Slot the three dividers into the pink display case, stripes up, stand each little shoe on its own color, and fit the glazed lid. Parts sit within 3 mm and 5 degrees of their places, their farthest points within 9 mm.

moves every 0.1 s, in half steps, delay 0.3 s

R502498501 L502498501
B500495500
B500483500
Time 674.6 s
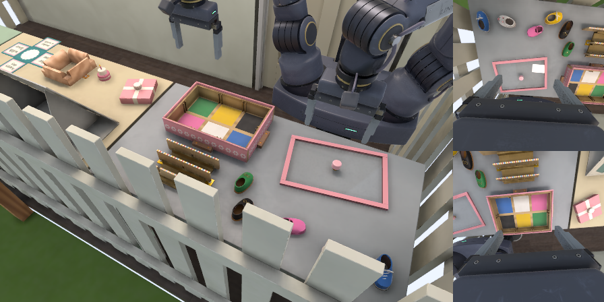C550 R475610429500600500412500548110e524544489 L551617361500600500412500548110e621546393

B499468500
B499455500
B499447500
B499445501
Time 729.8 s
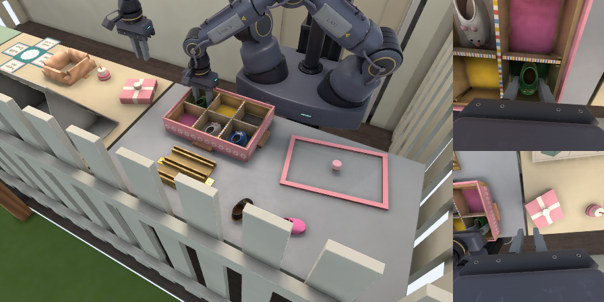C550 R423638469500600500412500548020e486545502 L471676453500600500412500548039e535573443

hold
L504498501
hold
hold
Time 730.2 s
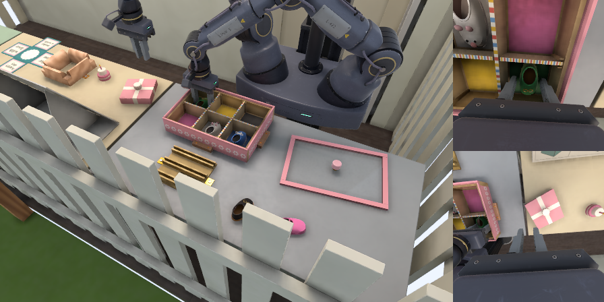C550 R424638469500600500412500548020e486545502 L471678453500600500413500549050e534575443

hold
L502482501
L502462501
L502438501
L503424497500498500530
L510428478500488500500
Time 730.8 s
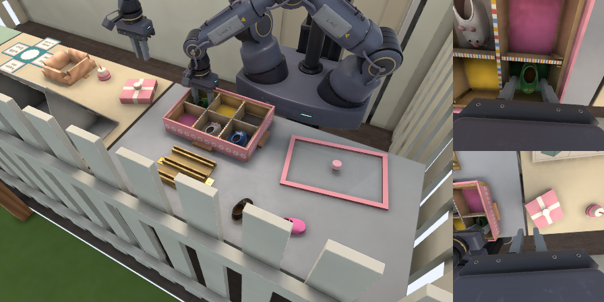C550 R423638469500600500412500548020e486545502 L471676453500600500413500549050e535574443

L520448454500478500500
L530474423500464500500
L539486398500452500500
L545494383500446500500
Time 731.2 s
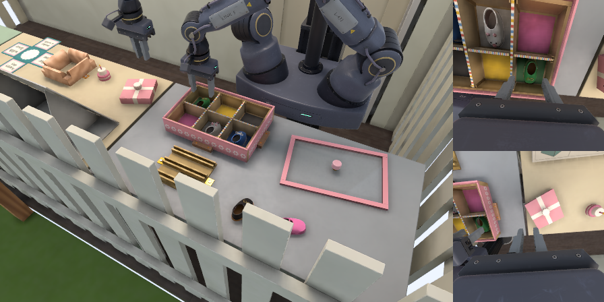C550 R424638469500600500412500548020e486545502 L471663451500600500411500546058e540567442

L545498382500444500500
L543500383500446500500
L545500382500444500500
L545500382500444500500
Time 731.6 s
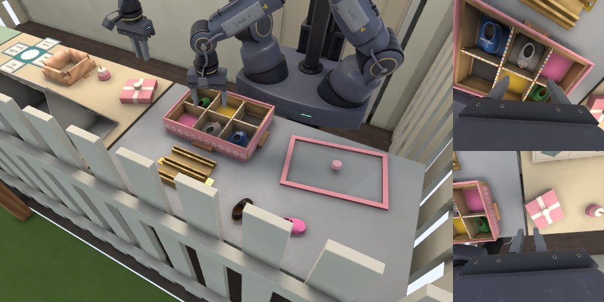C550 R424638469500600500412500548020e486545502 L479659428500600500400500510080e547561434

L545500383500446500500
L545500382500446500500
L543500383500446500500
L543500381498444499500
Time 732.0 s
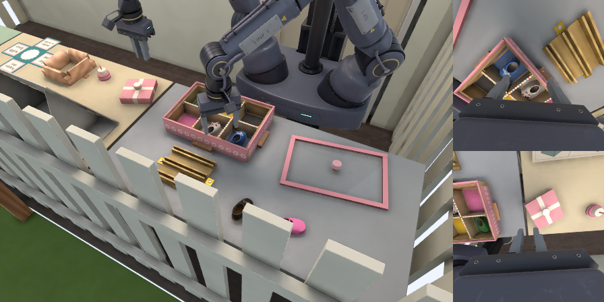C550 R424638469500600500412500548020e486545502 L488659402500600500405500468080e551559425

L545500383498444499500
L545498383500446500500
L545500382500446500500
L545502383500446500500
